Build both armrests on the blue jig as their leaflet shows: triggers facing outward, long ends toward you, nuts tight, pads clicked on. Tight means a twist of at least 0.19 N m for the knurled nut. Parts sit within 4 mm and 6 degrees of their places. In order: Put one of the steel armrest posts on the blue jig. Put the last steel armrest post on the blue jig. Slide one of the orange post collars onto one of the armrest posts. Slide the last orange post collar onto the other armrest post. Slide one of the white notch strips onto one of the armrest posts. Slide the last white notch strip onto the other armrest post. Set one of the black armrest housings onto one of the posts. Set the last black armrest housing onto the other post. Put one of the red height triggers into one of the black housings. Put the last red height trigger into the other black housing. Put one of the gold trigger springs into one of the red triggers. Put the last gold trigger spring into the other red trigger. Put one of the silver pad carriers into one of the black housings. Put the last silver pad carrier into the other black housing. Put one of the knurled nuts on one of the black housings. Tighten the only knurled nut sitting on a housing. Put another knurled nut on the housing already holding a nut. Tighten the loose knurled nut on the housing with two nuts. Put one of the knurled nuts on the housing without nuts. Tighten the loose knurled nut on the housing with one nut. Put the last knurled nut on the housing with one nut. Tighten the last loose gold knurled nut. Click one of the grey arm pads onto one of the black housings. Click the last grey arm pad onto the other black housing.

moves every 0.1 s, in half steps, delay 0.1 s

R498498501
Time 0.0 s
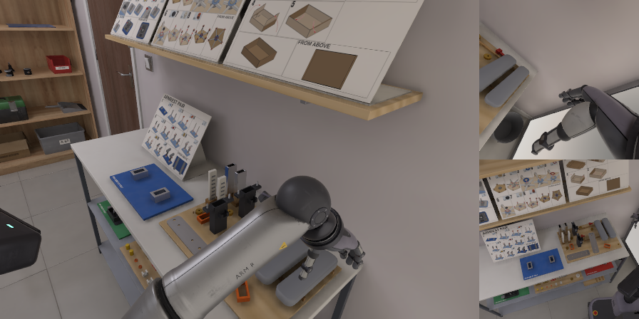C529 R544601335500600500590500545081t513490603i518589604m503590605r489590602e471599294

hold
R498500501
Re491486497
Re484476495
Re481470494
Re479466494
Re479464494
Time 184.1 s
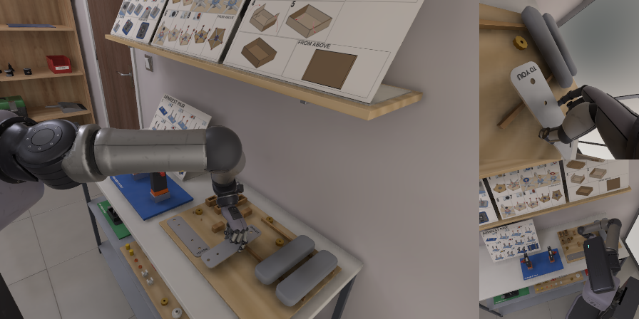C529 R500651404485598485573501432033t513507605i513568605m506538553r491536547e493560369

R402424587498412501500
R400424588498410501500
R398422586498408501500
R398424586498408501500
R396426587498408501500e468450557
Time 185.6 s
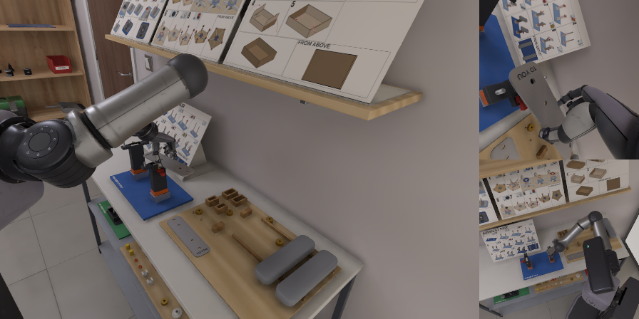C529 R442615459524596488542501591033t513507605i513567605m506538553r491536547e472534400

R386478603501408497500
R386482603502410499500
R387488605502410499500
R387492605502410499500
R388498607502412499500
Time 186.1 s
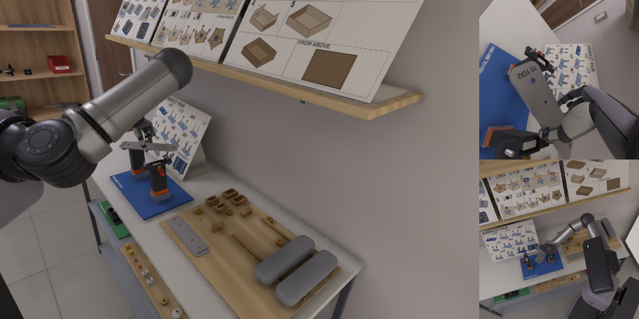C529 R422613478528596502487501599033t514507605i513567605m506538553r491536547e462534410

R393502603502416499500e440538555
R407508590504428501500
R427514572505442503500
R454522547503464503500
R477526525503482501500
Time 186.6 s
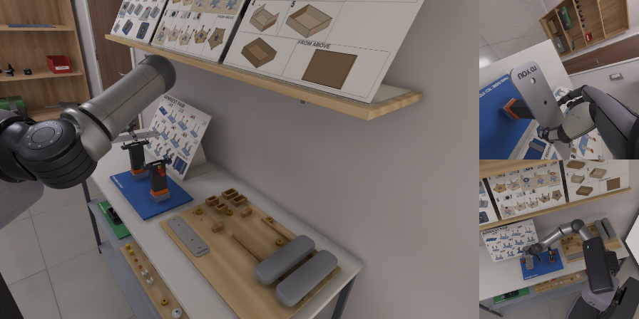C529 R403614496523596516440501580033t514507605i513567605m506538553r491536547e452542420

R492522509
R496514501
hold
hold
hold
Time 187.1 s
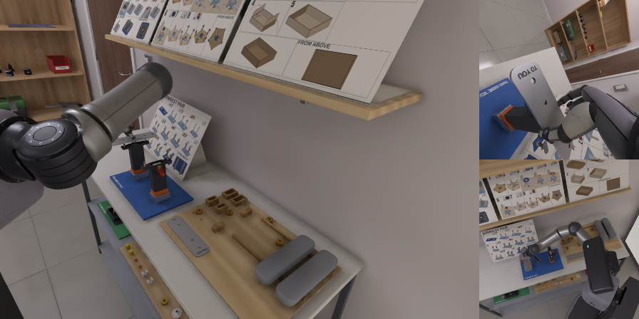C529 R401618498522596518436500577033t514507605i513567605m506538553r491536547e451544421

R499498498
hold
hold
hold
hold
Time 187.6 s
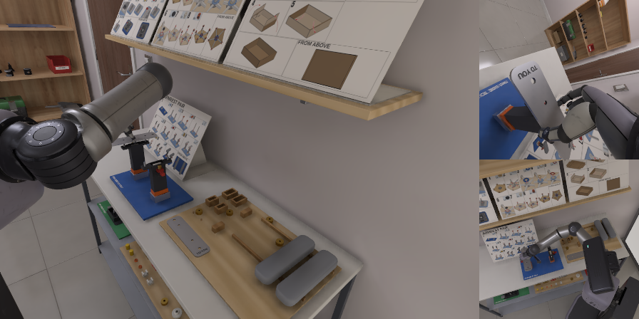C529 R401618498522596518436500577033t514507605i513567605m506538553r491536547e451544421

R499498496
hold
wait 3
R497498499501500497500
R496498499505500496500
R496500499
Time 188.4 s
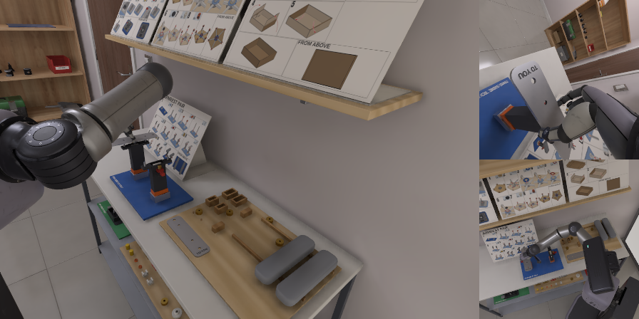C529 R402618498523596518436500577033t514507605i513567605m506538553r491536547e450544421

hold
R497502499
R497504499
R497508499
R497510497
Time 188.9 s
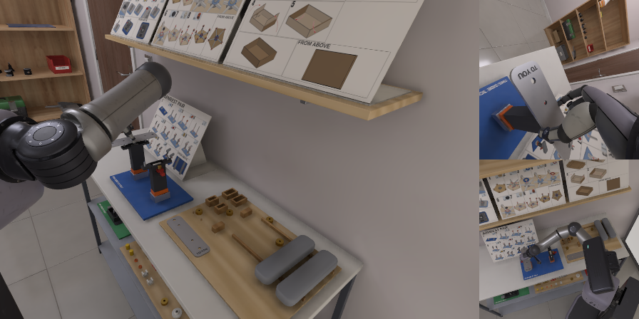C529 R401619498524595520436500577033t514507605i513567605m506538553r491536547e450544421

R499512496
R499512496
R499512498
R497512499
R497512499
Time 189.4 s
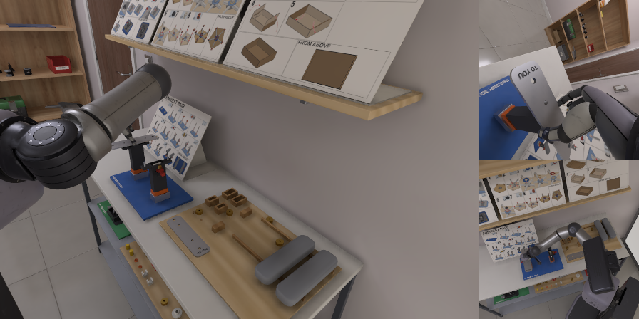C529 R401622498524595520436500577033t514507605i513567605m506538553r491536547e450545422

R497510499
R499506498
hold
hold
hold
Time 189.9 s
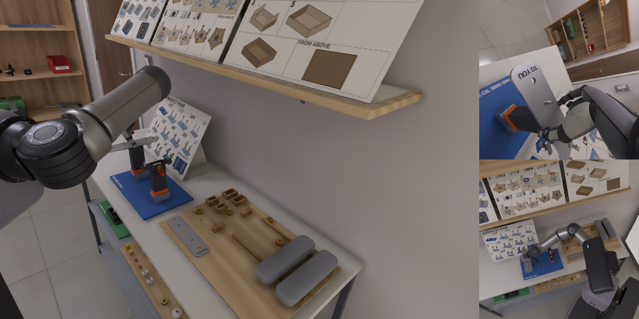C529 R401624498524595520436500577034t514506605i513568605m506538553r491536547e449546422

Rt500516499i501484498
R497496499t500505500i500495500
Rt500499500i500501500
R497492499t500498500i500502500
R497476499t500497500i500503500
R497456497t500496500i500504500
R499444496t500494500i500508500m500499504r500499504
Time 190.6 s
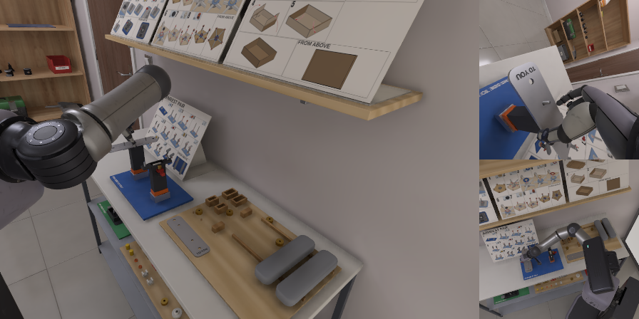C529 R401621498524595520436499577039t514503605i513571606m506538553r491536547e449545422

R499442496t500497500i500507500m500500505
R499456498t499499500m500500505r500500505
Rm500500505r500499505
hold
Rm500499503r500499503
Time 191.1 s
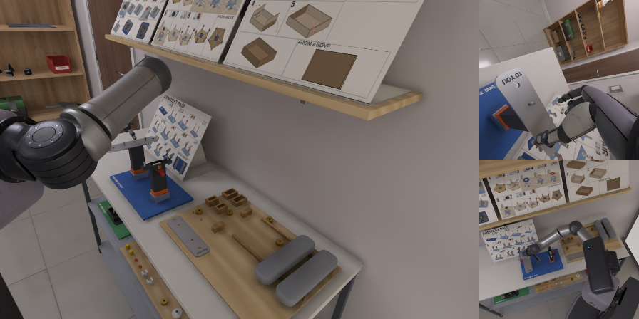C529 R401613498524595520436500577045t513500605i513578606m506537561r492534555e450541420

hold
hold
B497497500
B489488500
B481479500
B479476500
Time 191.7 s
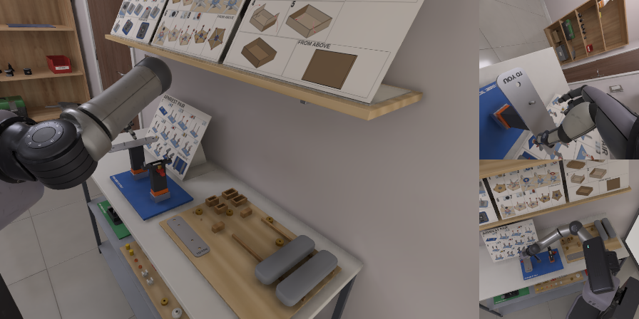C529 R403614496524595520436500577045t513500605i513578606m506536562r492534555e454541415

B484481500
hold
hold
hold
hold
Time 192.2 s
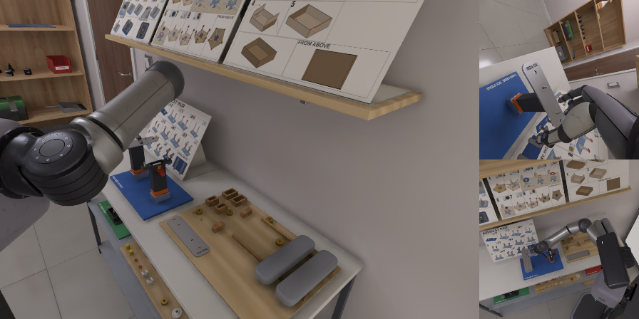C529 R409613489524595520436500577045t513500605i513578606m506536562r492534555e458541411

R504496494500500500500
hold
hold
R496500499
hold
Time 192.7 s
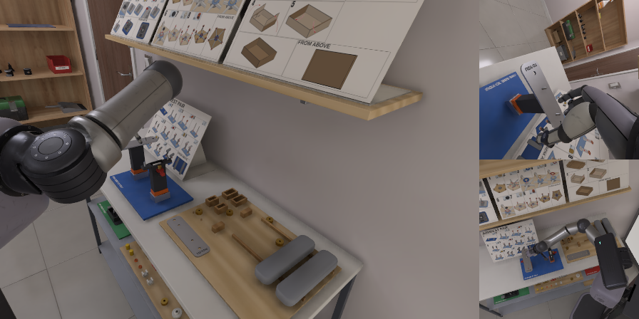C529 R409613489524595520436500577045t513500605i513578606m506536562r492534555e458541411

hold
hold
hold
hold
R514504479499504503500
R532508458497512503500t500504500i500495500
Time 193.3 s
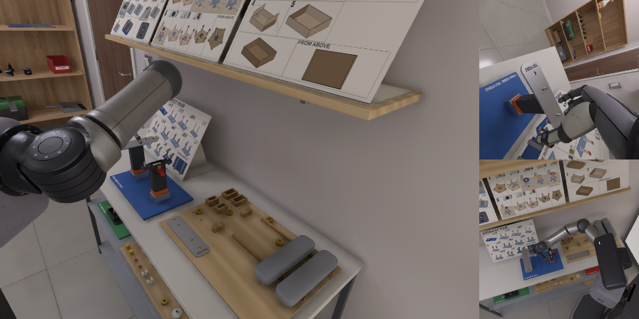C529 R409613489524595520436500577045t513500605i513578606m506536562r492534555e459541410

R560508427493526511500t500502500i500498500
R583504405489542516500t500505500i500495500
R598504390487558523500t500513500i500488500m500500498r500500498e605488421
R609506382487568530500t500499500i500502500m500500501r500500501
R612514381488574533500r500500501
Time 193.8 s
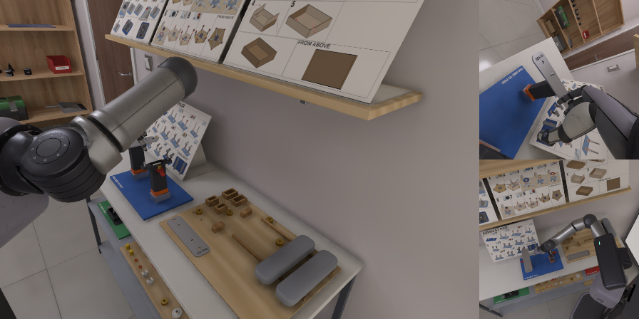C529 R423615473518598509456499590031t513509605i513569606m506536561r492534554e475538398

R615524382490576535500r500500501
R614542387493576536500
R611560390497576537500e598582371
R606578393501574535500e583600367
R598592396505574534500
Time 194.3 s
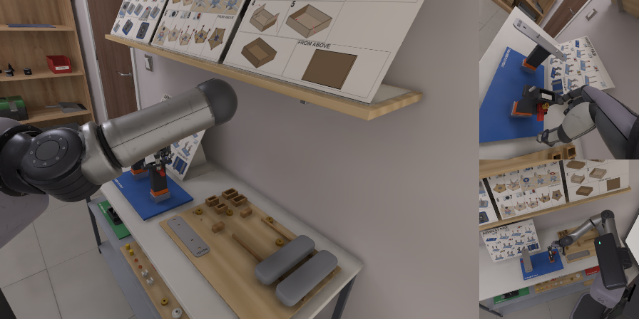C529 R445622450495600501506499600042t513502605i513577606m506536563r492534556e496549374

R590604397509572533500
R581610393511572532500
R571610388514574531500
R562606387518574528500
R549592393519568525500
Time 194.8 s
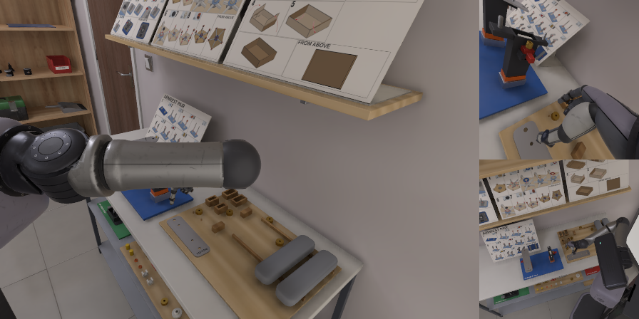C529 R462643430476596515554500584043t513502605i513577606m506536563r492534556e502567349

R535578408518558522500
R520560439513538515500
R510548467
R503532489
R501518497502504499500
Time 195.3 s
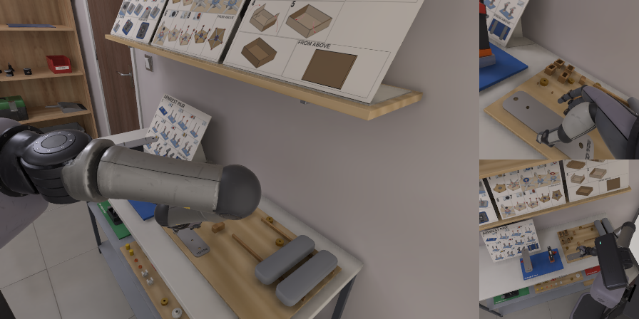C529 R468657416473591532577500564043t513502605i513577606m506536563r492534556e502569346

hold
hold
hold
hold
hold
hold
